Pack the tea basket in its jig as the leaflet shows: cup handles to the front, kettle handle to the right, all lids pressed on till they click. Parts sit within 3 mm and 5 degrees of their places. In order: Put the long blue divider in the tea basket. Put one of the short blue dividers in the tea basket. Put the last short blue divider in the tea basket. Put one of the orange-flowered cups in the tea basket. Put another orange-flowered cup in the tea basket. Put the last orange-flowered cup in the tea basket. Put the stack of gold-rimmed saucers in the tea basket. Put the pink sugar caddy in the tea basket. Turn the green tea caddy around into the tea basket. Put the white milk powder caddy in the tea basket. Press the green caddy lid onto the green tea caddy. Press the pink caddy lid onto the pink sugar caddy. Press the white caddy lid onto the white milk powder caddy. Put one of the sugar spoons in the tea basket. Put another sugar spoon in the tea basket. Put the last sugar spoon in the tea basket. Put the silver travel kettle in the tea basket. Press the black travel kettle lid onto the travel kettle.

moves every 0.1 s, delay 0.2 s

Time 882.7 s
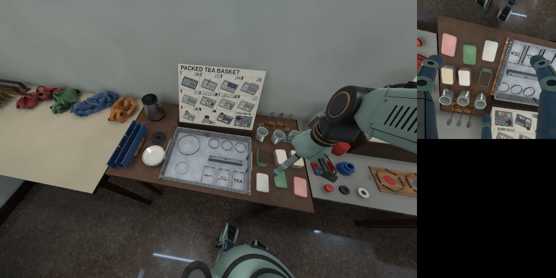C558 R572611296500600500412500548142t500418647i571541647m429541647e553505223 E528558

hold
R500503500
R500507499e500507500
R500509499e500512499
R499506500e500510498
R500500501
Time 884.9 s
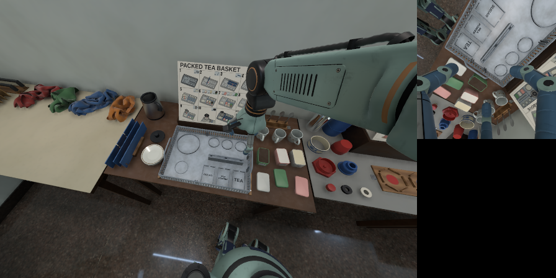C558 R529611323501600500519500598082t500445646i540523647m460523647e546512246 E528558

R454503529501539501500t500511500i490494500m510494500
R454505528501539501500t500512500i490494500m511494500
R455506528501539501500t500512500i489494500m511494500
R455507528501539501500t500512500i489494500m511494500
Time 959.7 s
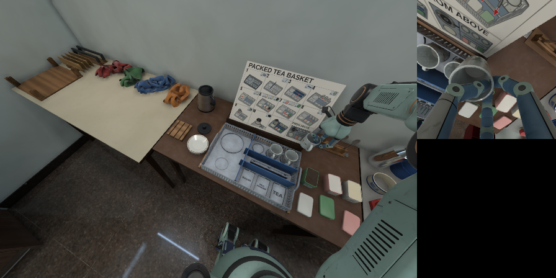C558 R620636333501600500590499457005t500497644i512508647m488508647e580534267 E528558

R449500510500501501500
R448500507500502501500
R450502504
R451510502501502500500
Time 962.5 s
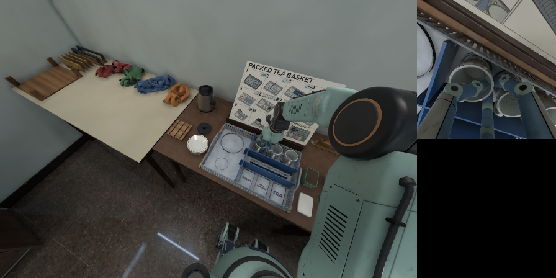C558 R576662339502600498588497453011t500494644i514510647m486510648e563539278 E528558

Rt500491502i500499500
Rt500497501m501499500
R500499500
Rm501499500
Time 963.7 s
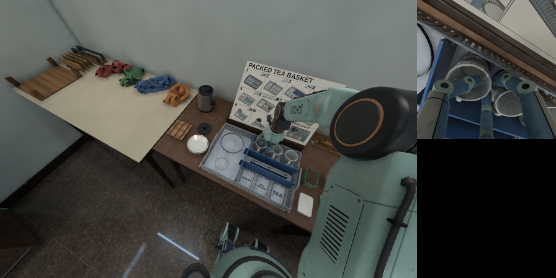C558 R577660339502600498588497452025t500479646i517510647m482510647e563538277 E528558

R493469500t500463500i534519500m467519500
R482474501500499500500t500471500i530517500m470517500
R472483502500498500500t500480500m480511499
R466492503500498500500t500490500
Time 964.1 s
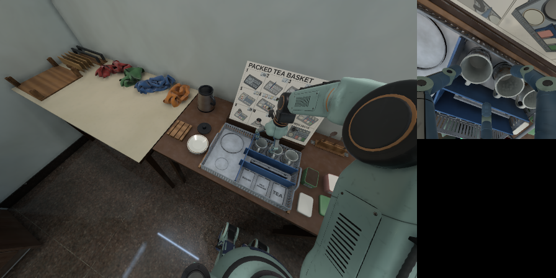C558 R573648339502600498588497453108t500437647i554531648m447531648e560532272 E528558

R465498503499498501500
R465500503500498501500
R465500503500498500500
R464500502500498500500
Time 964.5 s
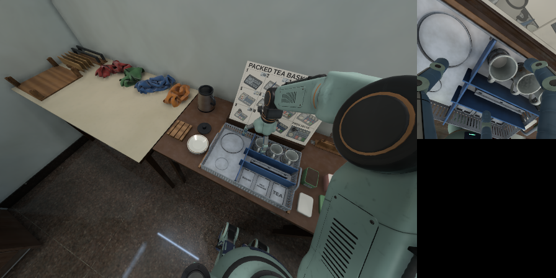C558 R558646341502600498590498456129t500427647i563536647m437536647e554531272 E528558

R464500503500498501500
R464500503501498501500
R464500503501498501500
R464500503500498501500
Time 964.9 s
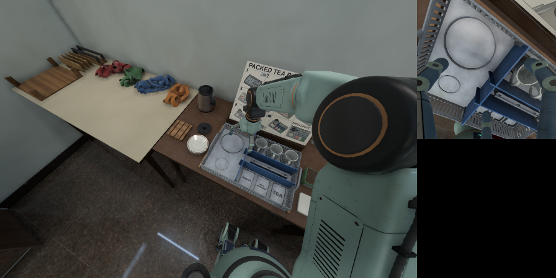C558 R542646342502600499591498459129t500427647i563536647m437536647e547531273 E528558

R464500503500498501500
R465500503500498501500
R464500503500498500500
R464500502500498500500
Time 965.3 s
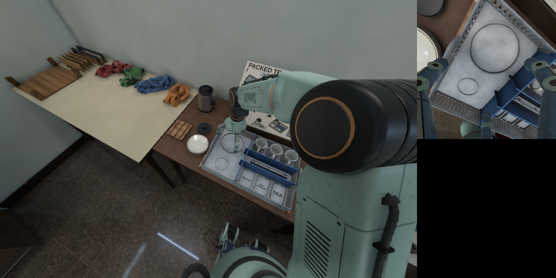C558 R527645344501600499592499461129t500427647i563536647m437536647e540533274 E528558

R464500503501498501500
R465500503501498501500
R465500503500498501500
R465501502500498501500
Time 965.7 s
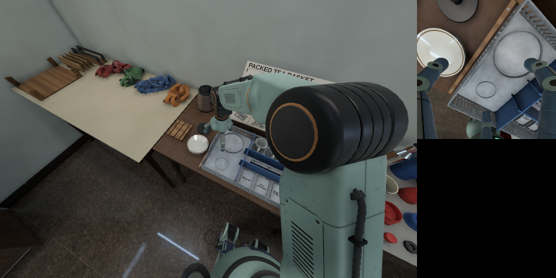C558 R511646345501600499593499464129t500427647i563536647m437536647e533535276 E528558

R464502503
R466506503501498500500
R468512502
R473519502500498501500
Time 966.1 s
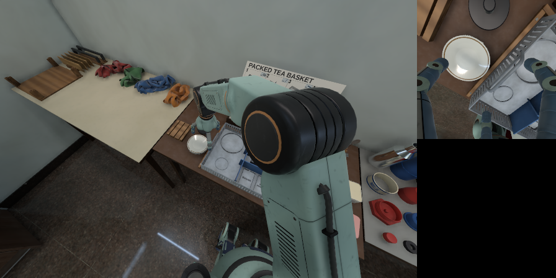C558 R495647346501600500594499467129t500427647i563536647m437536647e525540278 E528558

R479525502
R489525501
R496520500
R499510500
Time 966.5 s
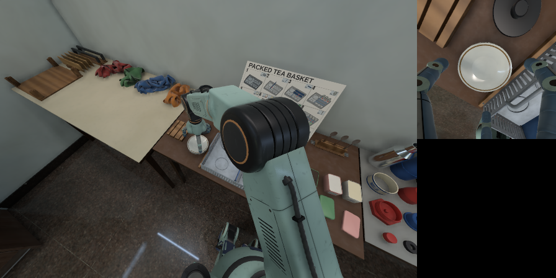C558 R486657347500600499595500469129t500427647i563536647m437536647e519547281 E528558

R500503500
hold
hold
hold
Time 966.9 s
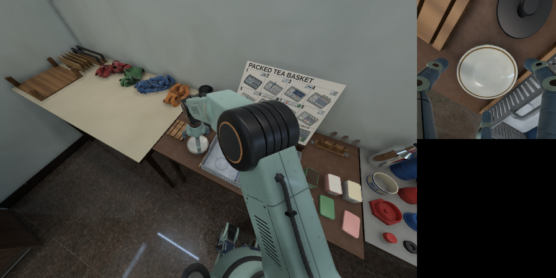C558 R486659347500600500595500469129t500427647i563536647m437536647e519549282 E528558

R501507501
R501514501
R500520500
R500522500
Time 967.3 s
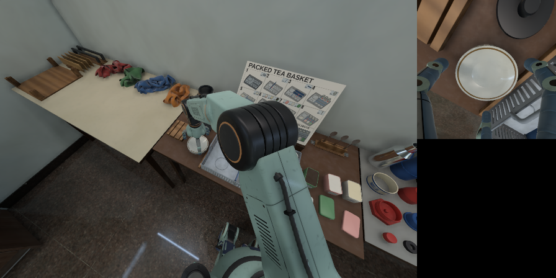C558 R486662347500600500595500469129t500427647i563536647m437536647e518550283 E528558

R500519500
R500513500
R501507500
hold
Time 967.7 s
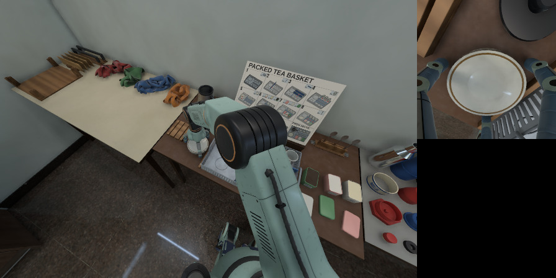C558 R486670347500600499595500469129t500427647i563536647m437536647e517555285 E528558

R500500500
hold
hold
hold
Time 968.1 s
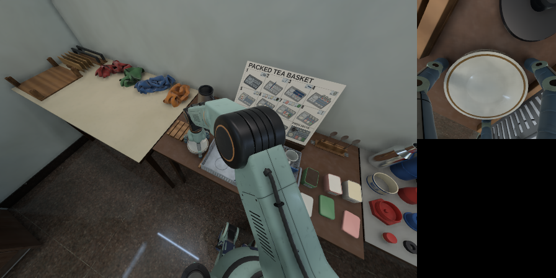C558 R487671347500600500595500469129t500427647i563536647m437536647e517555286 E528558

Rt500506500i497498500m504498500
hold
Ri497498500m504498500
Ri497498500m504498500
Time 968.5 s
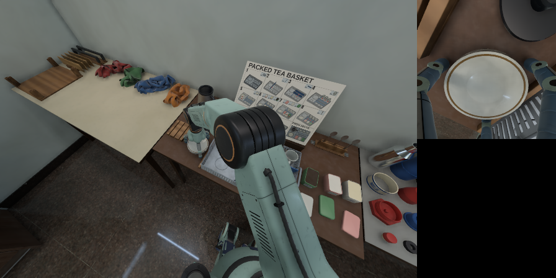C558 R487671347500600500595500469123t500431647i561535647m440535647e517555286 E528558

Ri497498500m504498500
Rt500496500i497498500m504498500
Ri497498500m504498500
Ri497498499m499500500
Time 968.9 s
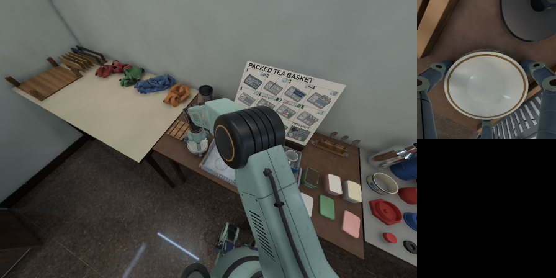C558 R487671347500600500595500469117t500432647i558533647m443533647e517555286 E528558

Rt500503499i498499500m502499500
Rt500508500i494497501m507496501
Rt500511501i489494502m513493501
Rt500509501i488494501m514492501
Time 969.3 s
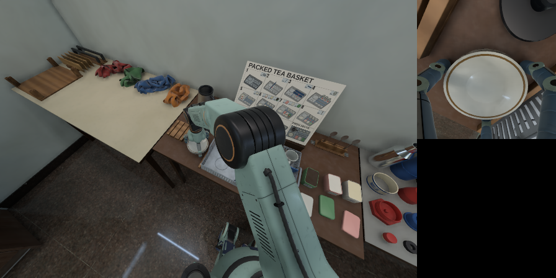C558 R487671347500600500595500469115t500433647i556532647m444532646e517555286 E528558

R500494500m513493501
R500484500
R502470499501499500500
R504457498500498500500
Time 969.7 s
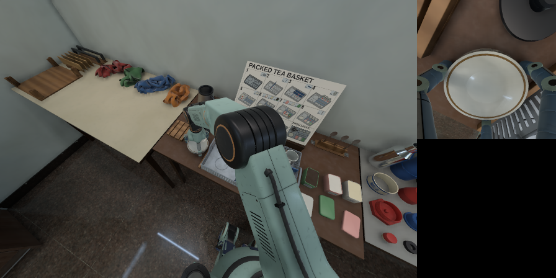C558 R487668347500600500595500469112t500434647i555531647m445531647e518553285 E528558

R511452497500495500500
R520454494500490500500
R532465489499484499500
R542483484499479499500
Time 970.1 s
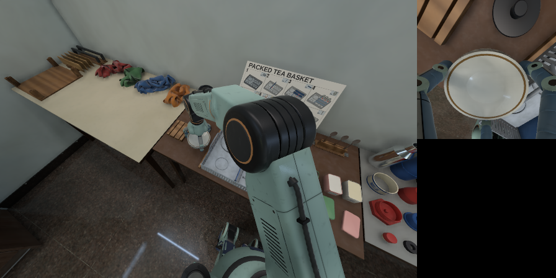C558 R491649346499600501597501477112t500434647i555531647m445531647e523541278 E528558

R544495476499476500500
R540499467499476500500
R534504461500477499500
R527513460500479499500
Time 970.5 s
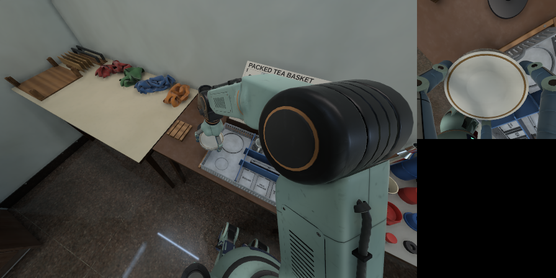C558 R509645335499600500599501511112t500434647i555531647m445531647e533529270 E528558

R520524467499484500500
R512536478499490500500
R506537490499495499500
R502529496
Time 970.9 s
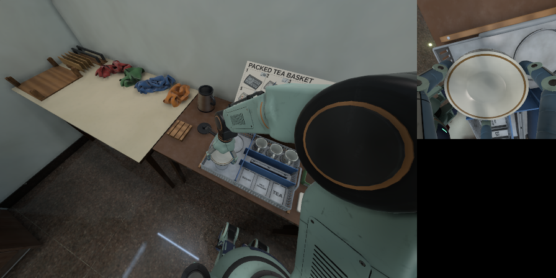C558 R518655321500600500594500535112t500434647i555531647m445531647e537526267 E528558

R500516499
R500506499
hold
hold
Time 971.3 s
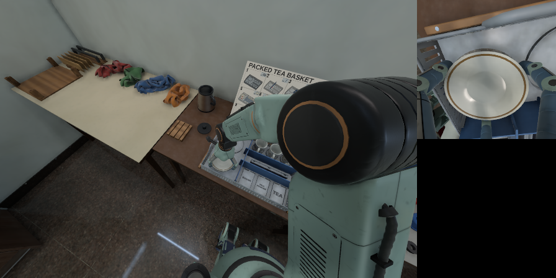C558 R519664320500600499593500537112t500434647i555531647m445531647e536531272 E528558

hold
hold
R500503500500499501500
R499507500
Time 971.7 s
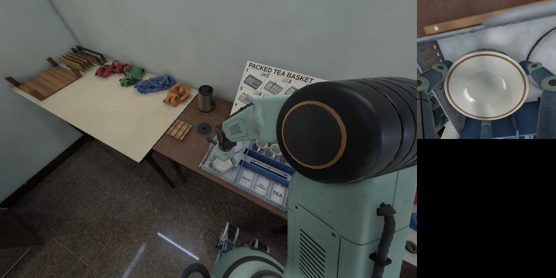C558 R519664320500600499593500537112t500434647i555531647m445531647e536531272 E528558

R499510500500500501500
R499511500
R500510500
R500506500
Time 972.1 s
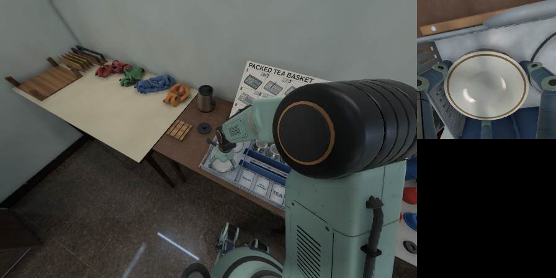C558 R518668320499600499593501537112t500434647i555531647m445531647e536533274 E528558

R500503500
hold
R500501500
hold
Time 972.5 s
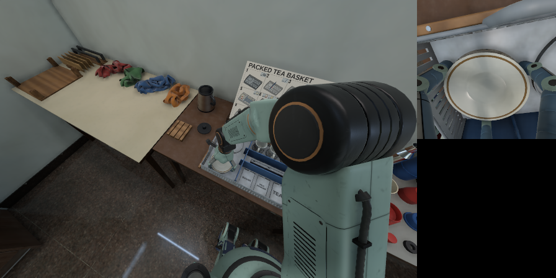C558 R518670320499600500593501537111t500435647i554531647m445531647e536534275 E528558

hold
R500499500
R500498499
R500500499
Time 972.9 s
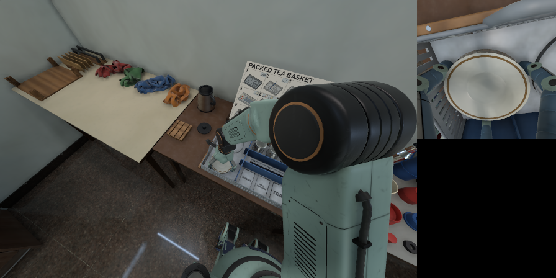C558 R518669320499600500593501537111t500435647i554531647m445531647e536534275 E528558

R500502500
R500501500
hold
hold
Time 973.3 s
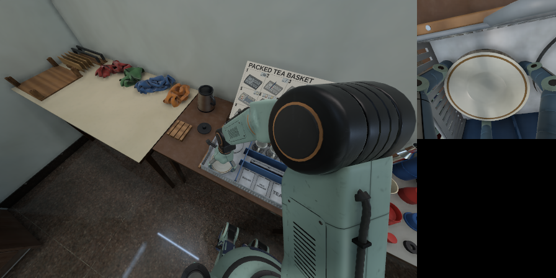C558 R518670319499600499593501537111t500435647i554531647m446531647e536534275 E528558

R500498500
R500497499
R500499499
R500501499
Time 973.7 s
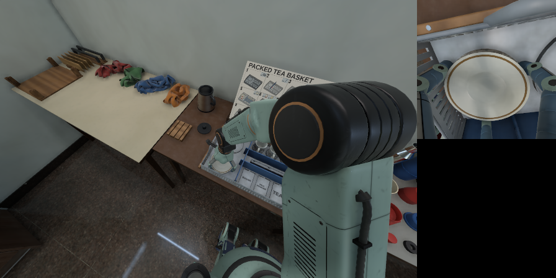C558 R518669319499600499593501537111t500435647i554531647m446531647e536534275 E528558

R500501500
hold
hold
R500501500
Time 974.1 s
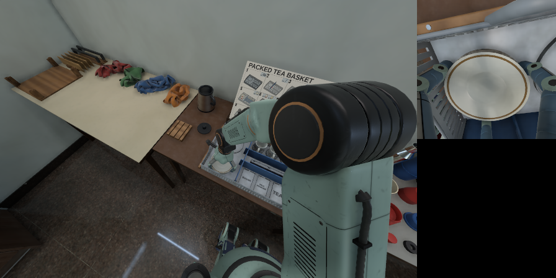C558 R518670319499600499593501537111t500435647i554531647m446531647e535534275 E528558

R499502500499500501500
hold
hold
R500500500
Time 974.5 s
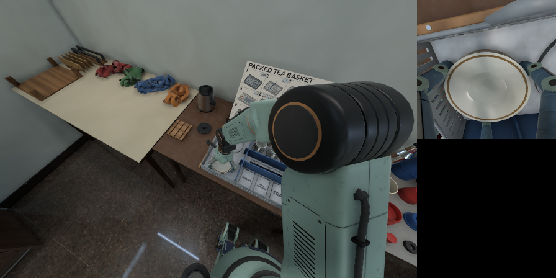C558 R518670319498600498593502537110t500435647i554531647m446531647e536535275 E528558

hold
R500501500t500505501i492496501m509495501
Rt500502500i497499500m503498500
R500500500t500499500i501501500m499501500
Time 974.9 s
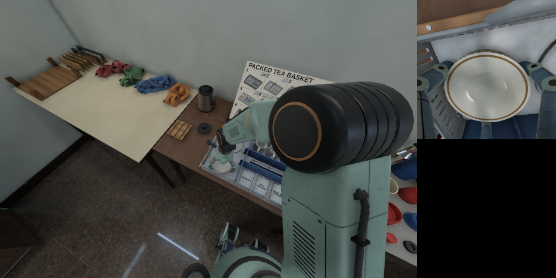C558 R518670319498600499593502537110t500435647i554531647m446531647e536535276 E528558

Rt500497500i503502500m497502500
Rt500495500i504502500m496502500
Rt500494500i506503500m494503500
Rt500497500i506503500
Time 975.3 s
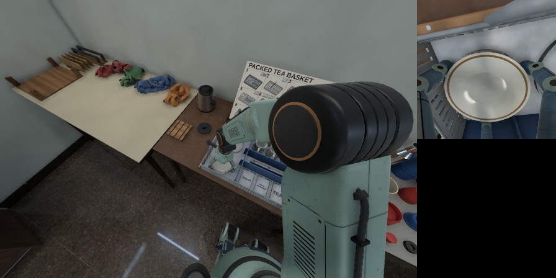C558 R518670319498600498593502537117t500432647i557533647m443533647e536535276 E528558

Ri503502500m497502500
hold
hold
hold
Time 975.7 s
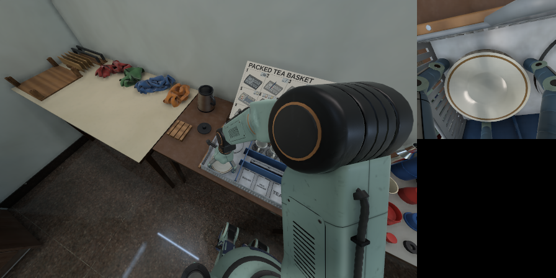C558 R518670319498600499593502537127t500429647i562536647m438536647e536535276 E528558

hold
hold
R500499500
hold
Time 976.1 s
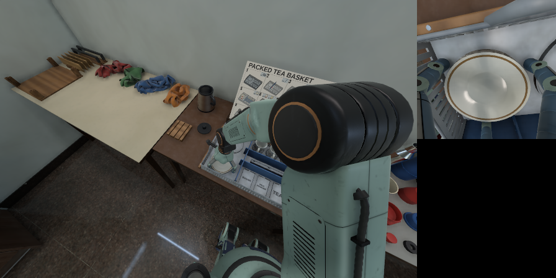C558 R518670319498600499593502537127t500429647i562536647m438536647e536535276 E528558

R500500500
hold
R500499500
R500489500
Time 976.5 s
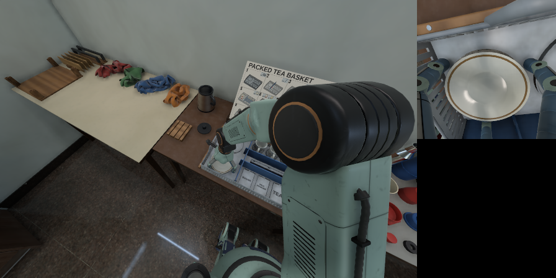C558 R518670319498600499593502537127t500429647i562536647m438536647e536534275 E528558

R501478500
R504465498500501500500
R510457497500502500500
R524459494500504500500
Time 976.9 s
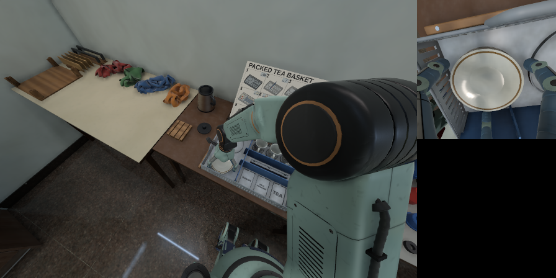C558 R519661319498600499593502537127t500429647i562536647m438536647e537529270 E528558

R537468492499505500500
R546481491499507499500
R550492490499508499500
R552498489500508499500
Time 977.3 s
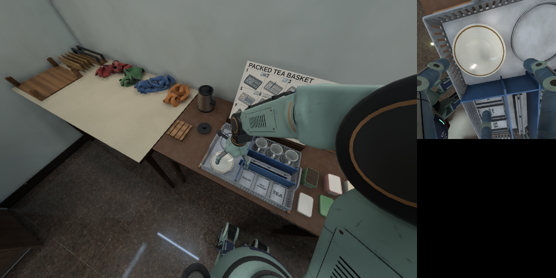C558 R533647316498600499596502529127t500429647i562536647m438536647e546520259 E528558

R554500488500508499500
R554501488500508499500
R552500488500508499500
R553500489499509499500
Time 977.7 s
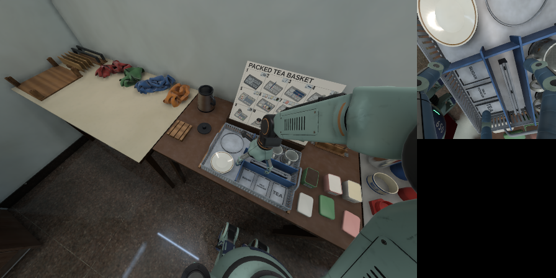C558 R556646311498600499598502518127t500429647i562536647m438536647e555517255 E528558

R554501489499509499500
R554501489500508499500
R552500488500508499500
R553500488500508499500
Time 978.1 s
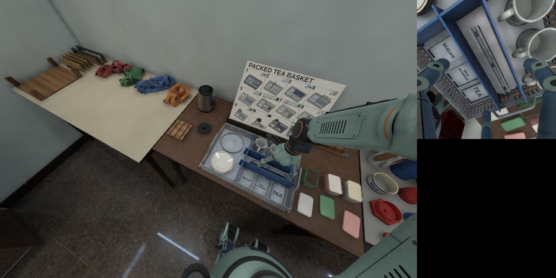C558 R580646305498600500600502505127t500429647i562536647m438536647e563517252 E528558

R553500488500508499500
R553501489499508498500
R553501489499508498500
R552500489500508499500
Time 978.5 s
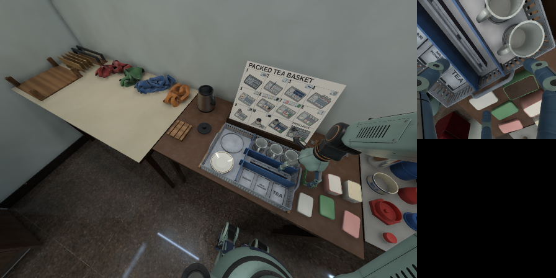C558 R603646300499600500600501492127t500429647i562536647m438536647e572519251 E528558

R553500488500509499500
R553500488500508499500
R553500489500508499500
R553500489500508499500
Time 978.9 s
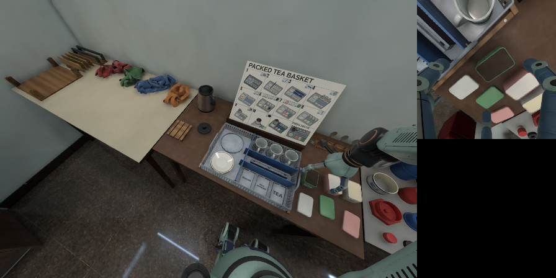C558 R626646294499600500598501480127t500429647i562536647m438536647e582523251 E528558

R552502489500508499500
R549507489500508499500
R543513490500507499500
R526516495500504499500
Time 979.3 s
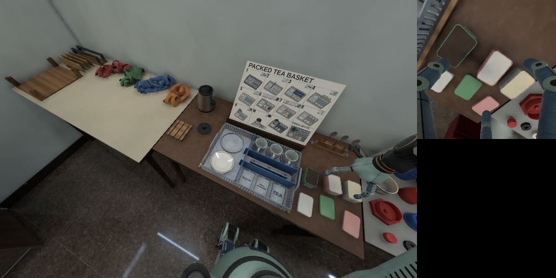C558 R649647289499600500595501468127t500429647i562536647m438536647e594530251 E528558

R511517498
R503511500
hold
R499500500
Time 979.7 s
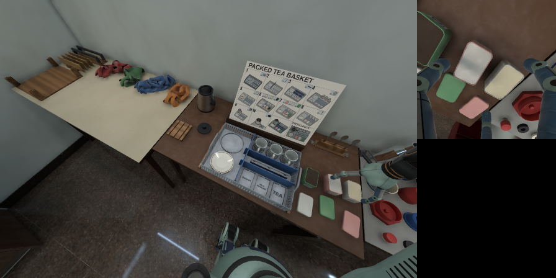C558 R656654288499600500593501464127t500429647i562536647m438536647e600535252 E528558

hold
hold
hold
Ri487492501m513492501
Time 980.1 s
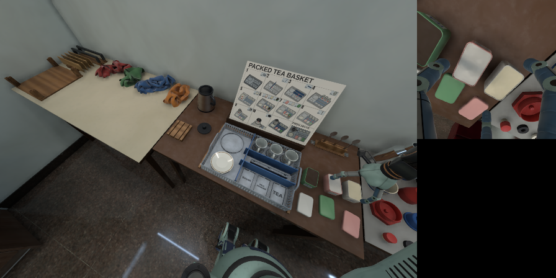C558 R656654288500600500593500465127t500429647i562536647m438536647e599535252 E528558

Ri479488503m521488503
Ri483490503m517490503
Ri486492502m514492502
Ri486492501m514492501
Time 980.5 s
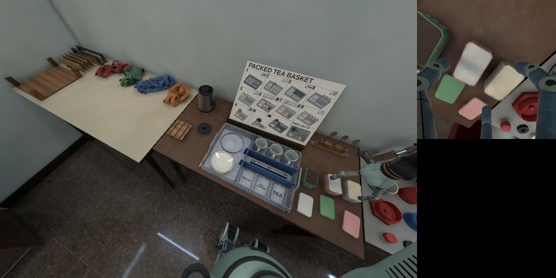C558 R656654288500600500594500465101t500429647i546526649m455526649e599535252 E528558

Ri486492501m514492501
Ri486492500m514492500
Ri486492499m514492499
Ri486492498m514492498
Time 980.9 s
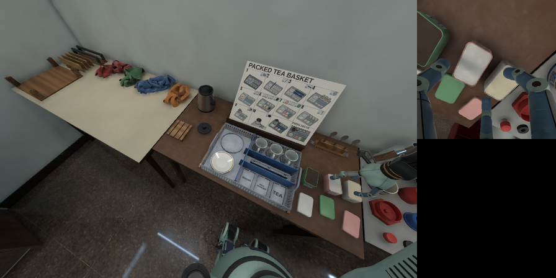C558 R656654288500600500594500465078t500429647i530517651m470517651e599535252 E528558

Ri486492497m514492497
Ri486492497m513492497
hold
R500501500i496498499m504498499
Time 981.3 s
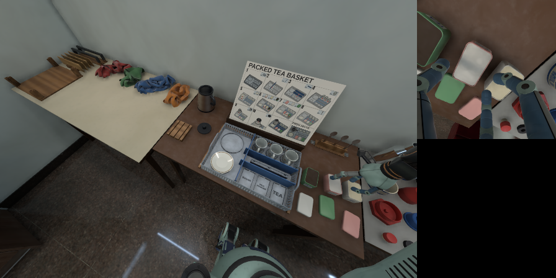C558 R656654288500600500594500465053t500429647i514508648m486508648e599535252 E528558

R500507500i498499499m503499499
R499513500
R499518500
R499520500
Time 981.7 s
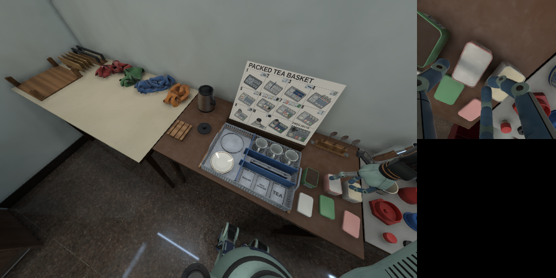C558 R656657288500600500593500465046t500429647i509505647m491505647e600537253 E528558

R500518500
R500513500
R500507500
hold
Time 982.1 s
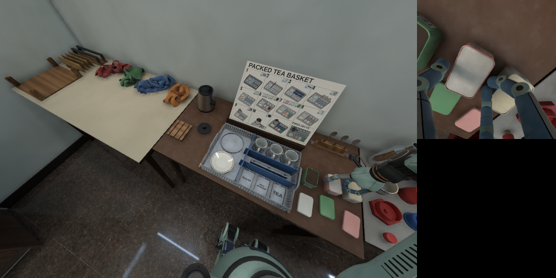C558 R655664288500600500593500464045t500429647i509505647m492505647e603541254 E528558

hold
hold
Rt500510502
hold
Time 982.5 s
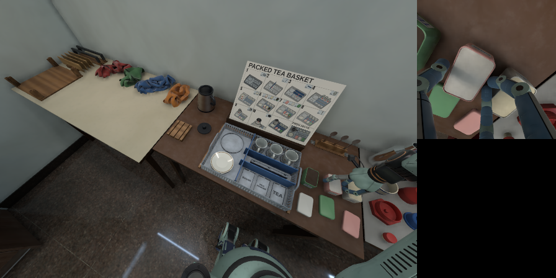C558 R655665288500600500593500465045t500429647i509505647m492505647e603541255 E528558

Rt500510501
Rt500511501
Rt500511501i499499500m500499500
Rt500511500i499498500m499498500
